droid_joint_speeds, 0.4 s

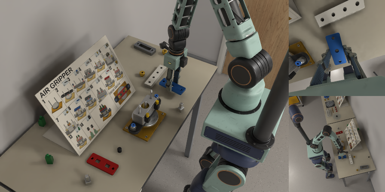R joints 16 33 -7 134 18 14 -33, 344 -129 62, 0 0 -100, -10 -99 0, 47. Torso joints 435. Base. Camera -53 844 1054, 34 -61 -72, -87 -50 1

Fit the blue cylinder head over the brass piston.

[-0.45, -0.69, -0.02, 0.09, -0.52, 0.57, -0.19, 0.72, 0.000, 0.000, 0.000, 0.000]
